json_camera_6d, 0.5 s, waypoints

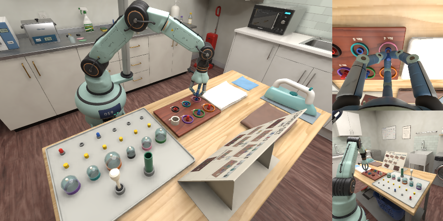R 183 -100 933, -4 76 65, 99 -5 12, 8, tips 0 -10 146, 12 7 146, -10 6 146. Base. Camera 588, 4 -76 -65
{"arm": {"position": [0.183, -0.100, 0.933], "rotation": [-0.119, -0.653, 0.748, 0.992, -0.046, 0.118], "gripper": 0.008, "thumb": [0.000, -0.010, 0.146], "index": [0.012, 0.007, 0.146], "middle": [-0.010, 0.006, 0.146]}, "base": [0.000, 0.000, 0.000]}

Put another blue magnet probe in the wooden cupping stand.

{"arm": {"position": [0.183, -0.085, 0.944], "rotation": [-0.119, -0.654, 0.747, 0.992, -0.057, 0.108], "gripper": 0.000, "thumb": [0.000, 0.004, 0.137], "index": [-0.008, -0.004, 0.133], "middle": [0.011, -0.006, 0.132]}, "base": [0.000, 0.000, 0.000]}
